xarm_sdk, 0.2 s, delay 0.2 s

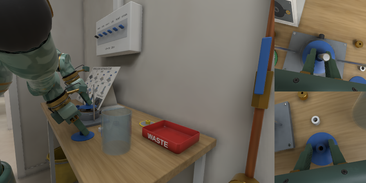R 335 -158 24, 53 0 -85, 0 -100 0, 38. L 413 3 90, 52 0 -85, 0 -100 0, 21. Base. Camera 177 -655 240, 63 77 -14, 78 -63 3
right.set_servo_cartesian([334.8, -157.6, 24.2, -179.9, -32.1, -0.1])
right.set_gripper_position(292)
left.set_servo_cartesian([413.4, 2.8, 89.5, 179.7, -31.6, 0.3])
left.set_gripper_position(160)
base.move(0.0, 0.0, 0.0)

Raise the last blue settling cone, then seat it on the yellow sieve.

right.set_servo_cartesian([334.7, -157.1, 38.9, -179.8, -32.2, -0.1])
left.set_servo_cartesian([413.2, 2.8, 141.6, 179.7, -31.6, 0.3])
left.set_gripper_position(0)
base.move(0.0, -0.1, 0.0)
